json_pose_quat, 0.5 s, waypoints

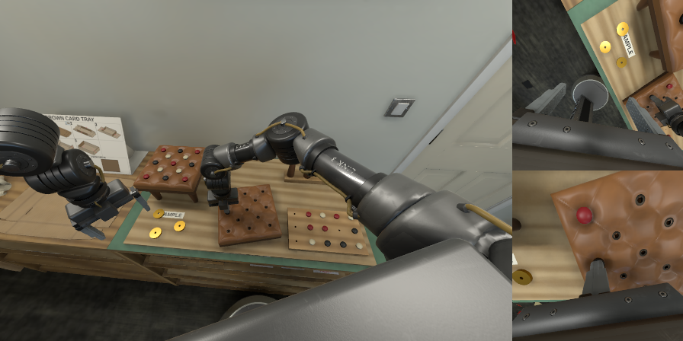R 509 -3 82, 1 0 -100, -15 -99 0, 0. L 435 270 286, 0 0 -100, 48 -88 0, 110. Base. Head -16 49. Camera 118 -22 747, 64 -18 -75, -27 -96 0
{"right": {"position": [0.509, -0.003, 0.082], "rotation": [0.000, -0.997, 0.077, -0.004], "gripper": 0.000}, "left": {"position": [0.435, 0.270, 0.286], "rotation": [0.001, 0.969, 0.248, 0.001], "gripper": 0.110}, "base": [0.000, 0.000, 0.000], "head": [-0.277, 0.850]}

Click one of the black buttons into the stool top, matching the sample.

{"right": {"position": [0.511, -0.003, 0.080], "rotation": [0.001, -0.997, 0.076, 0.001]}, "left": {"position": [0.440, 0.271, 0.284], "rotation": [0.001, 0.969, 0.248, -0.001]}}
